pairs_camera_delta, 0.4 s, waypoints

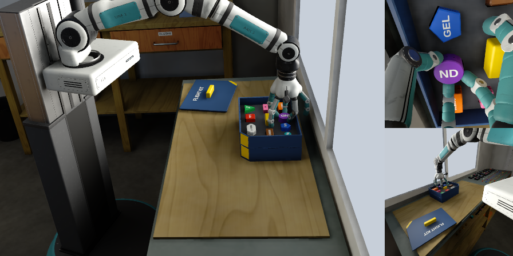R 326 -46 1600, 6 84 54, -44 -46 77, 36, tips 0 -26 148, 72 -24 147, 15 21 148, -15 20 148, -72 -23 147. Base. Camera 1708, -8 -85 -52

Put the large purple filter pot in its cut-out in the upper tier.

position x=+0 y=+0 z=+1 grip=+19 thumb thumb_x=+0 thumb_y=-13 thumb_z=-2 index index_x=+0 index_y=+0 index_z=+0 middle middle_x=+5 middle_y=+7 middle_z=+0 ring ring_x=-5 ring_y=+8 ring_z=-1 little little_x=+0 little_y=+0 little_z=+0
